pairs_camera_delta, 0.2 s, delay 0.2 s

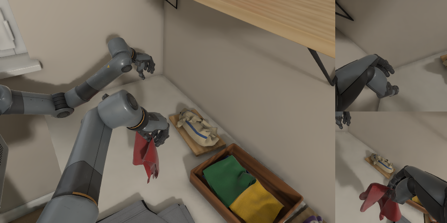R -52 84 722, -10 71 70, 82 -34 46, 0, tips 17 42 121, 24 57 124, 6 58 125, -13 52 121. L -99 -180 1082, 10 65 75, -58 65 -49, 36, tips 17 -20 124, 26 -73 125, 6 -74 124, -15 -74 121. Camera 740, 3 -77 -64

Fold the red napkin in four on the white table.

R: position x=-30 y=-7 z=+21 rotation rx=-1.8 ry=+0.6 rz=-0.7 grip=+1 thumb thumb_x=+2 thumb_y=+14 thumb_z=-6 index index_x=-1 index_y=-11 index_z=-4 middle middle_x=+0 middle_y=-5 middle_z=-3 ring ring_x=+0 ring_y=+0 ring_z=+0 | L: position x=+0 y=+0 z=+0 grip=+1 thumb thumb_x=+0 thumb_y=+0 thumb_z=+0 index index_x=+0 index_y=+0 index_z=+0 middle middle_x=+0 middle_y=+1 middle_z=+0 ring ring_x=+0 ring_y=-1 ring_z=+0
